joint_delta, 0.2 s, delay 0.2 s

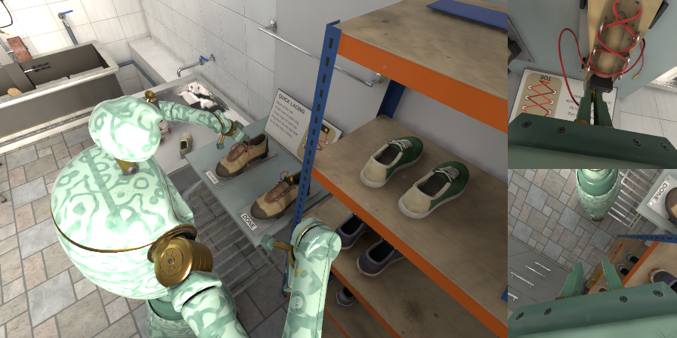R joints 121 96 -88 132 -126 150 -154, 235 -423 288, -12 12 -99, 71 71 0, 34. L joints 68 51 -73 113 63 -85 89, 546 200 149, 64 0 -77, 0 100 1, 7. Torso joints 338. Base. Camera 29 -574 974, 39 54 -74, 80 -60 -2

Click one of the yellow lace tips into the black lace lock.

R501497498498505496503500 L494498496494490507499493 B500500500
